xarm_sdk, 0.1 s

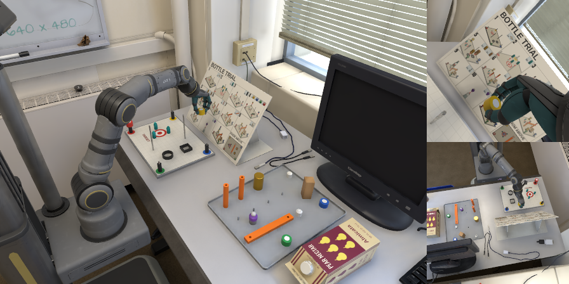R 555 201 895, 0 0 -100, 99 15 0, 24, tips 13 19 104, 20 55 106, 5 55 105. Base. Camera 16 -747 1541, 43 68 -60, 84 -54 -1
arm.set_servo_cartesian([555.3, 200.8, 895.5, -180.0, 0.2, 98.8])
arm.set_gripper_position(248)
arm.move_thumb(13.0, 19.3, 104.3)
arm.move_index(19.7, 55.4, 105.7)
arm.move_middle(5.2, 55.5, 105.1)
base.move(0.0, 0.0, 0.0)

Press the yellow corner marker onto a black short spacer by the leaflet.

arm.set_servo_cartesian([546.7, 262.7, 890.0, -180.0, 0.2, 106.3])
arm.set_gripper_position(87)
arm.move_thumb(13.9, 32.3, 101.3)
arm.move_index(18.8, 48.4, 103.7)
arm.move_middle(5.3, 51.5, 104.1)
base.move(-0.1, 0.0, 0.0)
